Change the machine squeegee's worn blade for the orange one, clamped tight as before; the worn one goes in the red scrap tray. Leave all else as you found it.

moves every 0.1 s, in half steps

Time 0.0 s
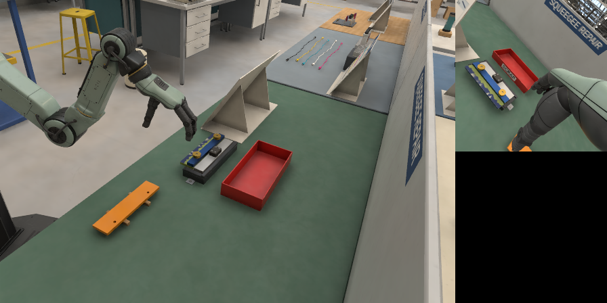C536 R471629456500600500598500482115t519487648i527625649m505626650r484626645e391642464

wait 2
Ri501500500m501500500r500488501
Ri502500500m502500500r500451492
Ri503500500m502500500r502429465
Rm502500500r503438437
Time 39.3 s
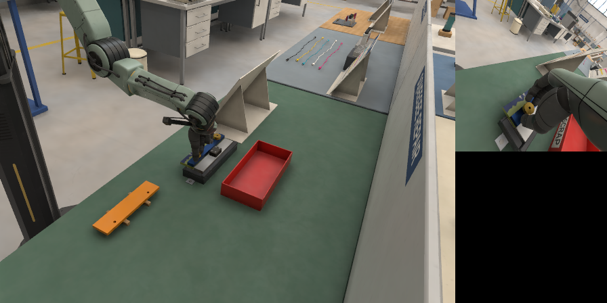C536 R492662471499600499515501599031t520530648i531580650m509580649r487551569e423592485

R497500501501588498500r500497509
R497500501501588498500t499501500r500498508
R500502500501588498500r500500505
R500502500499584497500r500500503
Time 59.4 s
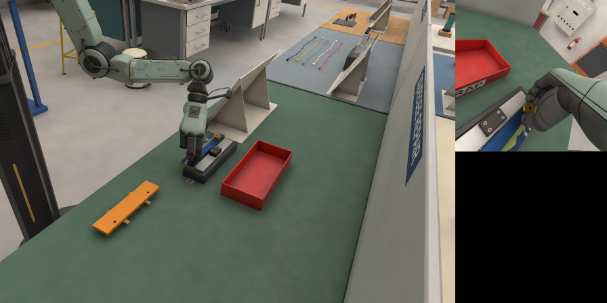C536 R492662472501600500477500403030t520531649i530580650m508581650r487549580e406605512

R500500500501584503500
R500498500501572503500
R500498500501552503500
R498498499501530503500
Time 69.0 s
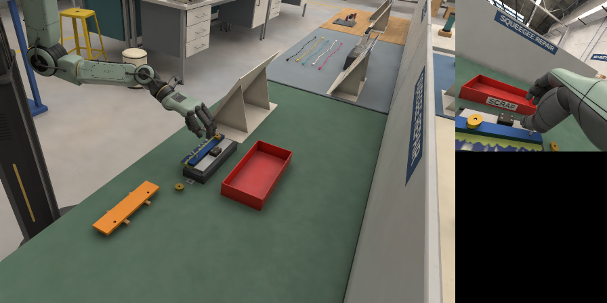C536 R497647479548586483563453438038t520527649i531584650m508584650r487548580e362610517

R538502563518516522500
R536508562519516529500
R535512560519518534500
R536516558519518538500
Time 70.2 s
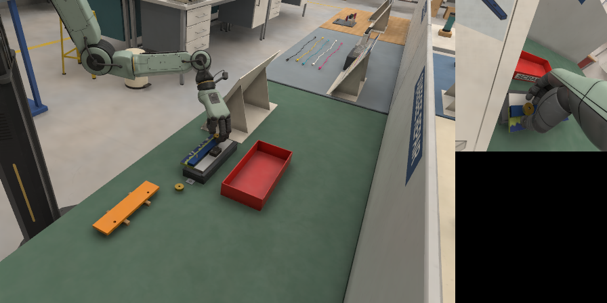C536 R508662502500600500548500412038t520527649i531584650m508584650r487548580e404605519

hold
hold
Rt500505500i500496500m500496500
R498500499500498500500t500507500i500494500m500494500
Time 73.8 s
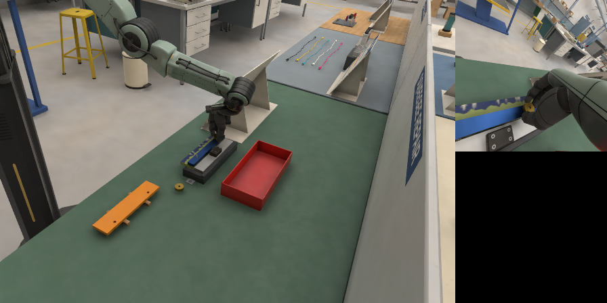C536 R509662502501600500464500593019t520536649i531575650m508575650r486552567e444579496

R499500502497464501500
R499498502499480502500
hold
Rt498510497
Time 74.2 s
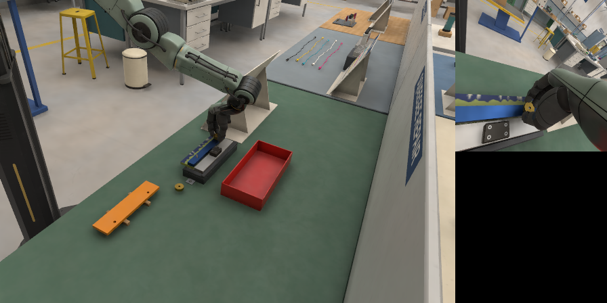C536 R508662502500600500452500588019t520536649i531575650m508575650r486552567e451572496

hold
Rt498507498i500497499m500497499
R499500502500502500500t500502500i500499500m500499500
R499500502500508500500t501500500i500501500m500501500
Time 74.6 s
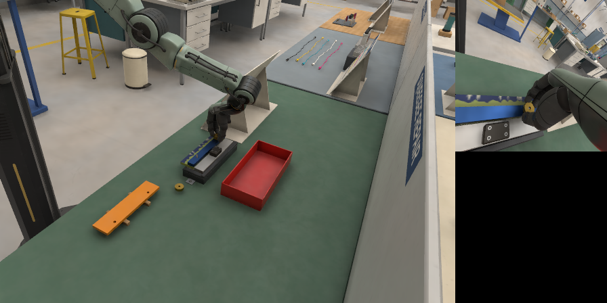C536 R508662502500600500454500589021t520535649i531575650m508575650r486552567e451572496

R500500500500520500500t501500500
R500500500500532500500t500500499i500502500m500501500
R497500501500544500500t500499500m500501500
R498500499500554500500t500497500i500504500m500504500
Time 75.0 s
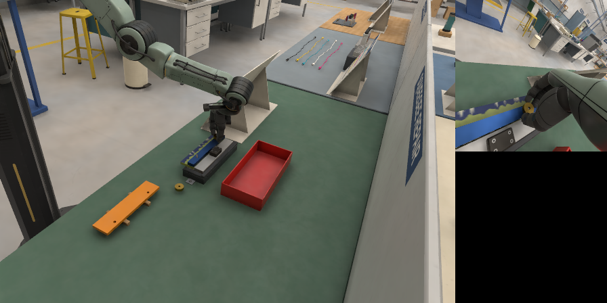C536 R508662502500600500480500598024t520533649i531577650m508576650r486552567e442581496

R498502499500560500500i500503500
R498502499500568500500r500499502
R498502499500574500500r500498506
R499502502499578497500i500501500m500501500
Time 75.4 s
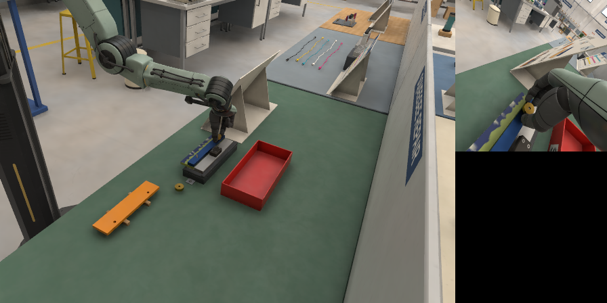C536 R508662502499600500534500594030t520531649i531580650m508580650r487550571e425594498

R499502502499580497500r500499506
R498500499500578500500r500499506
R500500500500576500500r500499506
R500502500499570497500t500501500r500499504
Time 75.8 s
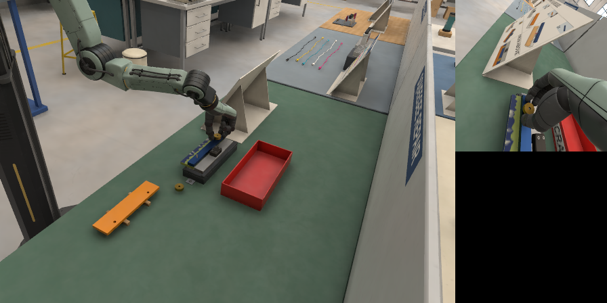C536 R508662503499600501581501559031t520531649i531581650m508581650r487549578e407604505

R500502500499566497500r500499502
R500502500498564499500
R500502500498558499500
R500500500498556499500
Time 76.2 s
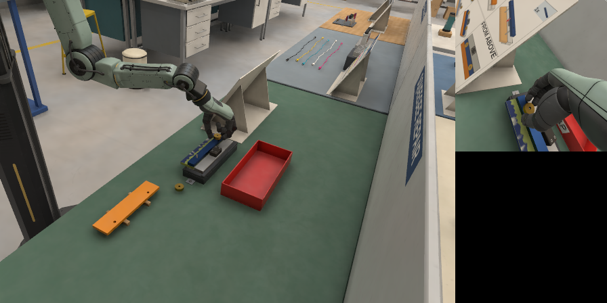C536 R508662503500600501598500521030t520532649i531581650m508581650r487548579e396607510

R501500498498554499500
R500502500498554499500
R502502501497554501500
R502502501497552501500
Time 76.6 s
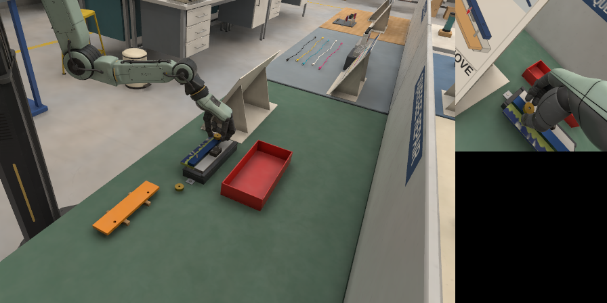C536 R508662502500600501598500478030t520532649i531581650m508581650r487548580e392608513

R500500500498554499500
R500500500498556499500
R500500500499556502500
R502502501499558502500
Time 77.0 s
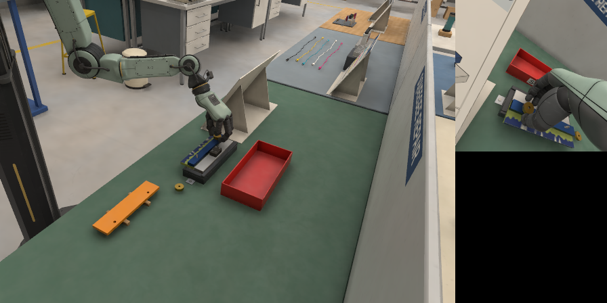C536 R508662502500600501576500435030t520532649i531581650m508581650r487548580e395608516

R502500501497560501500
R502500501497552501500
R500500500499538502500
R500500500499520502500
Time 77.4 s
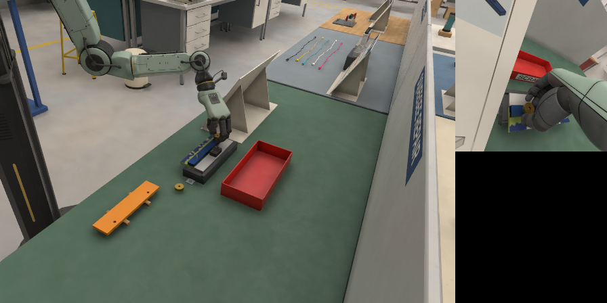C536 R508662502501600500549500413030t520532649i531581650m508581650r487548580e403606518

R500500500499506502500
hold
hold
R499500502t500503500i500499500m500498500
R499500502500498500500t500506500i500495500m500495500
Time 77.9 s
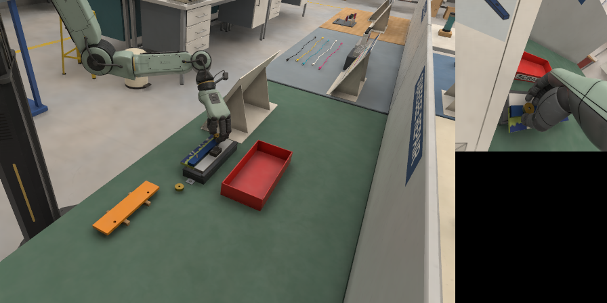C536 R508662502500600500548500412028t520533649i531580650m508580650r487548580e404605519

hold
R500500500500496500500t500502500i500495500m500495500
R501500498500494500500t500500499i500495500m500495500
R501500498500490500500t500502499i499500500m500499500
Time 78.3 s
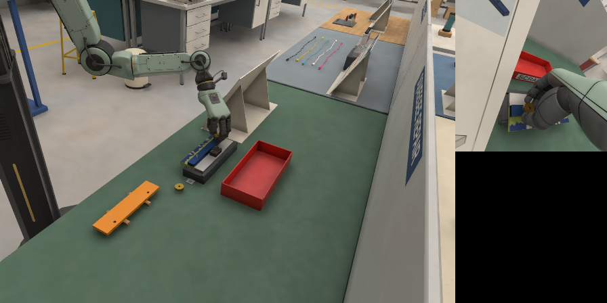C536 R508662502500600500552500414021t520534649i531575650m508575650r487548580e403606518

R500500500500480500500t500507498i499499499m500499499
R499500502500468500500t500512497i499498499m500498498r500500497
R500500500500454500500t500513497i500496499m500496498r500500496
R501500498500444500500
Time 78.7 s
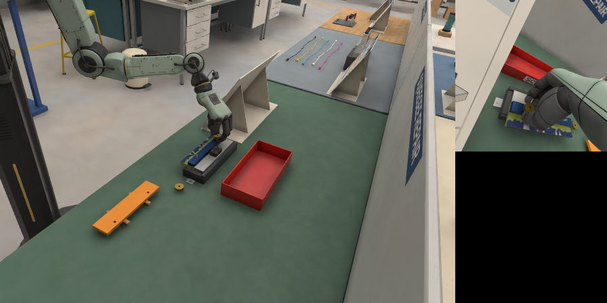C536 R508662503499600500574500433020t520537648i531575650m508576650r487548576e398607517

R501500498501442498500r500500496
R501498498501444498500i499496499
R501500498501444498500r500500497
R501500498502446501500r500501497
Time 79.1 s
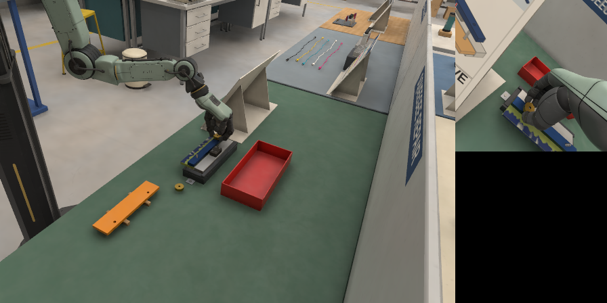C536 R508662503500600500594500466019t520537649i531575650m508575650r487548573e392608514

R500500500502448501500
R500500500501446498500r500501497
R500500500501446498500
R502500501502446501500r500501497
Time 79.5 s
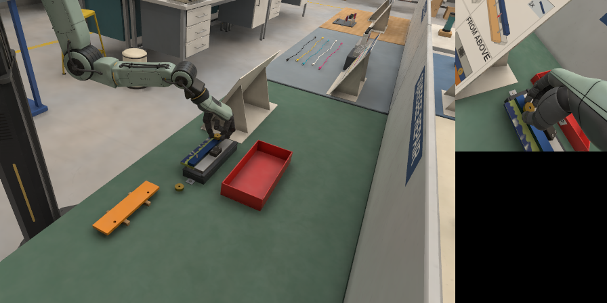C536 R508662502500600500600500507019t520537649i531575650m508575650r487550570e394608512

R502500501502444501500
R503500499500442500500
R503500499500438500500r500502499
R502500501502434501500
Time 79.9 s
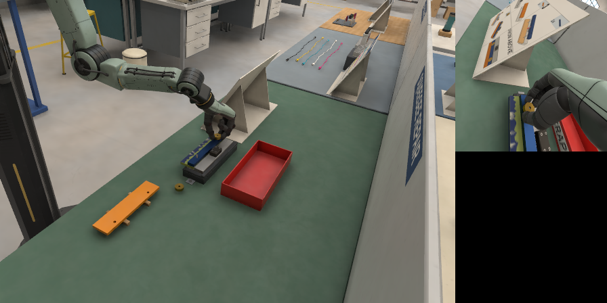C536 R508662502501600499583500556019t520537649i530575650m508575650r487551567e402606507

R502500501501430503500
R502500501501428503500
R502500501502422501500
R502500501500418500500
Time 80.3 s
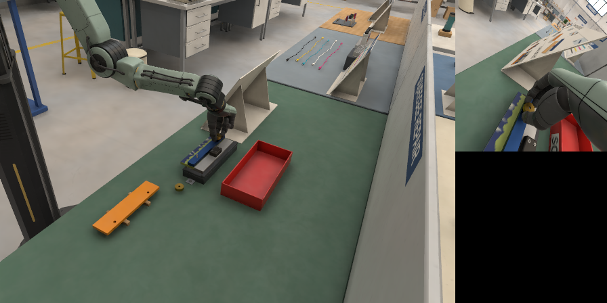C536 R508662502501600500538500592019t520537649i530575650m508575650r487552567e417599500

R501500503499420502500
R501500503498424504500
R501500503501430503500t498511497
R499500502501438503500
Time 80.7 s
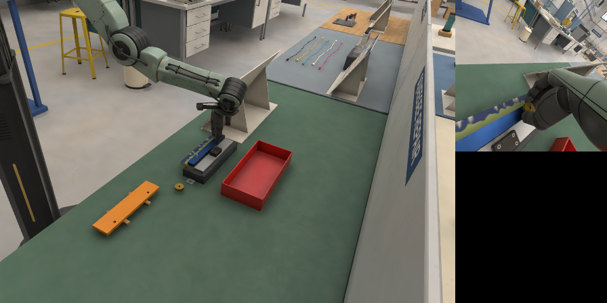C536 R508662502501600501483500599019t521537649i531575650m508575650r487552567e436586496

R499500502499446502500
R501500503497454501500
R499500502497464501500
R499500502498480504500
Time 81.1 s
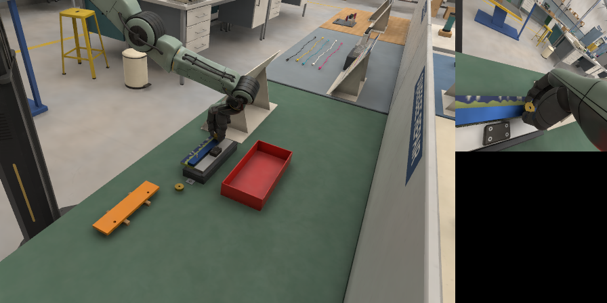C536 R508662502501600500454500589019t520537649i531575650m509575650r487552567e448574496

hold
hold
hold
R498500504500502500500t499507498i500497499m500497499
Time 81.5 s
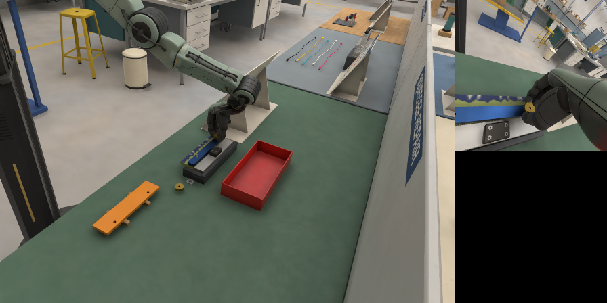C536 R508662502500600500453500588019t520537649i531575650m509575650r487552567e451571496

R499500502500506500500t500502500i500499500m500499500
R499500502500518500500t501500500i500501500m500501500
R499500502500530500500t500499500
R499500502500544500500i500502500m500501500
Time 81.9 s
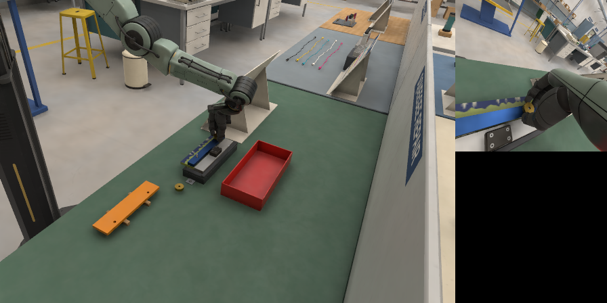C536 R509662502500600500465500594023t520534649i531576650m509576650r487552567e445578496

R498502499500554500500m500502500
R498502499500562500500t501498500i500504500m500504500
R497500501500568500500t501497500
R497500501500572500500t501497499
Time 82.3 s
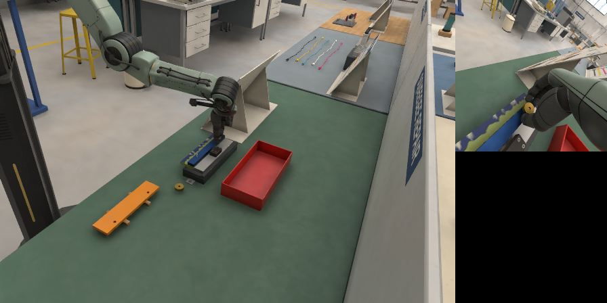C536 R508662502499600500511500599028t520532649i531579650m509580650r487552567e430591497

R500502500501578498500t500499500m500501500r500498503
R500502500499582497500r500497507
R498502499498580499500r500497508
R498500499500576500500r500498508
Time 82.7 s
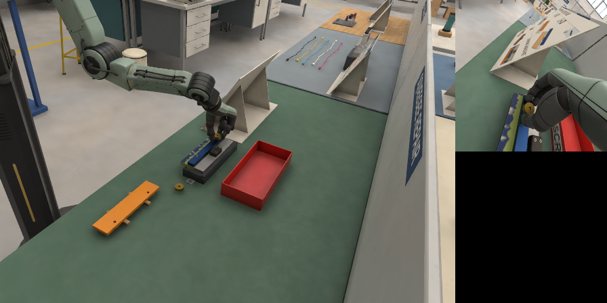C536 R508662502499600500571501570030t520531649i531580650m509580650r487549574e411602503

R500500500501572498500r500499506
R500502500499568497500
R500502500498564499500
R500500500498560499500r500500501
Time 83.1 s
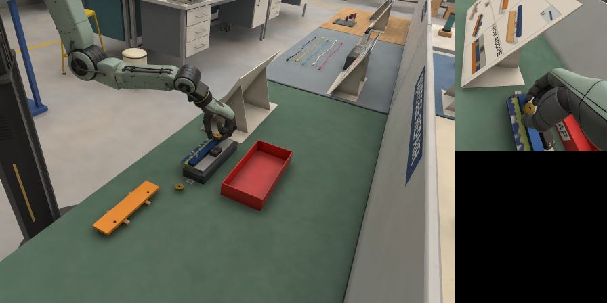C536 R508662502499600501597501526030t520531649i531580650m509580650r487548579e398607509

R500500500498556499500
R500500500498554499500
R500500500498554499500
R500500500498554499500
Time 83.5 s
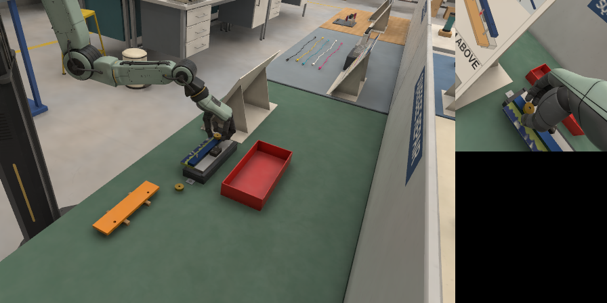C536 R508662502500600501599500489030t520531649i531580650m509580650r487548580e393608513

R500500500498554499500
R500500500497554501500
R502502501497554501500
R502502501500556500500
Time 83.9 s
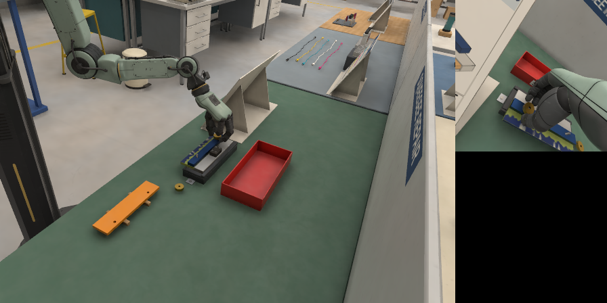C536 R508662502500600501583500445030t520531649i531580650m509580650r487548580e394608515

R500500500500560500500
R500500500499560502500
R502500501499552502500
R502500501497538501500
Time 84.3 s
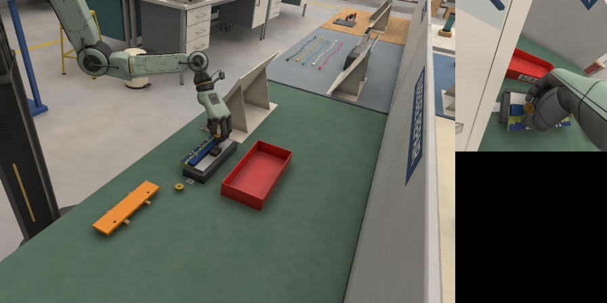C536 R509662502501600501553500415030t520531649i531580650m509580650r487548580e401606518

R500498500497520501500
R498498499499506502500
hold
hold
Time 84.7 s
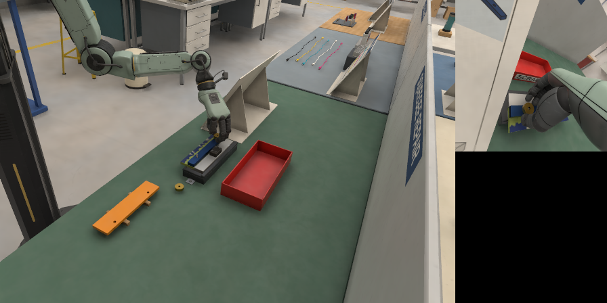C536 R508662502501600500548500412030t520531649i531580650m509580650r487548580e404605519

Rt500503500i500498500m500498500
R501502503t500506500i500495500m500495500
R501502503500498500500
R500500500500496500500t500505500i500495500m500495500
R499500497500494500500t500500499i500495500m499500500
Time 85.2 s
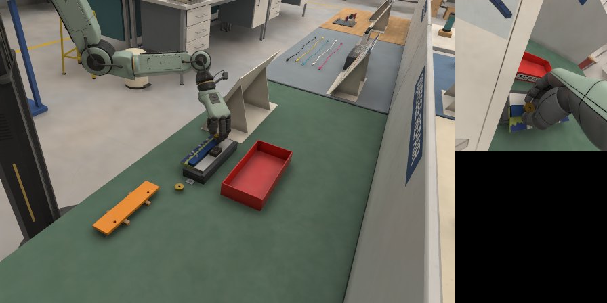C536 R508662503500600500549500413022t520535649i531576650m509577650r487548580e404605519

R500500500500490500500t500502499i500499500m500499500
R500500500500480500500t500507498i499499499m500498499r500500499
R498500499500468500500t500511497i499497498m500496498r500500497
R498500499500454500500t500510498r500500496
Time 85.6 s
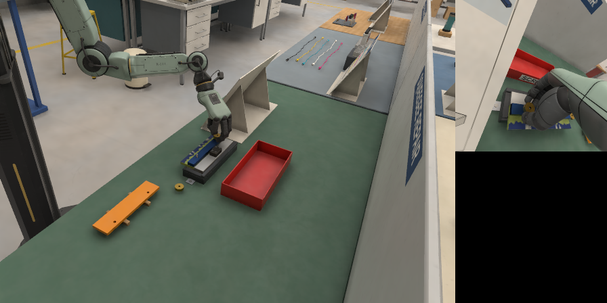C536 R508662503500600500563500422021t520536649i531575650m508576650r487548579e400607517

R500500500500444500500
R501498498501440498500t499510498i499495499m500496499r500500496
R501498498501442498500t500511498m500495499
R501500498500446500500t500511497r500500497
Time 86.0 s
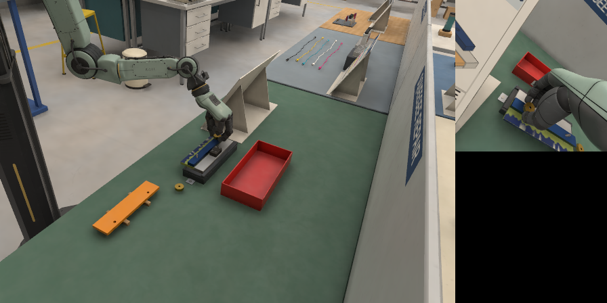C536 R508662503500600500588500452020t520536649i531575650m508576650r487548574e393608515

R501500498500446500500r500501497
R500500500501446498500r500501497
R501500498503448499500
R501500498502446501500t499511497r500501497
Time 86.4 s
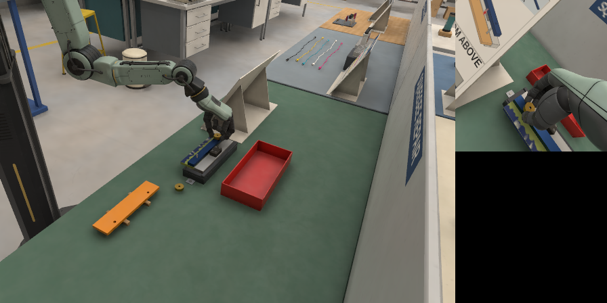C536 R508662503500600500600500496020t520536649i530575650m508575650r487549570e393608512

R500500500500444500500
R500500500500444500500
R501500498502442501500r500502499
R503500499502438501500
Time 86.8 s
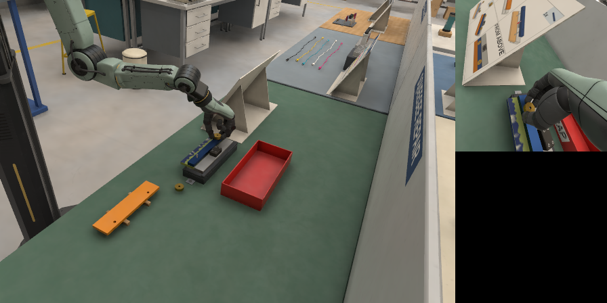C536 R508662503500600499594500534019t520537649i530575650m508575650r487550568e399607509

R503500499502434501500
R502500501502430501500
R502500501502428501500
R502500501501422503500
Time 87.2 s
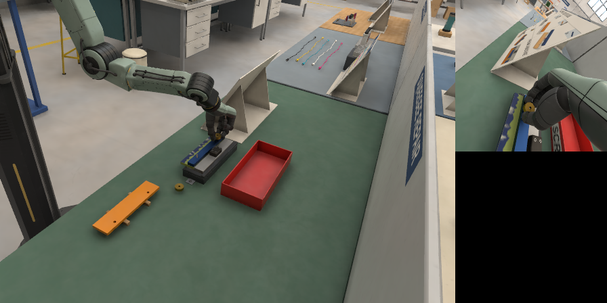C536 R508662502501600500559500581020t520536649i530575650m508575650r487552568e413601502

R502500501499418502500
R502500501501420503500
R502500501501424503500
R502500501499430502500
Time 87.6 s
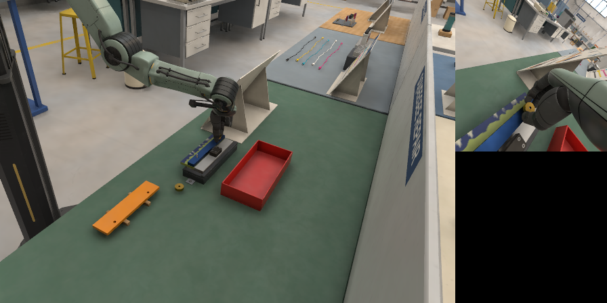C536 R508662502501600500502500600020t520536649i530575650m508575650r487552568e432589497

R501498503499438502500
R501500503499444502500
R501500503499454502500
R501500503499464502500
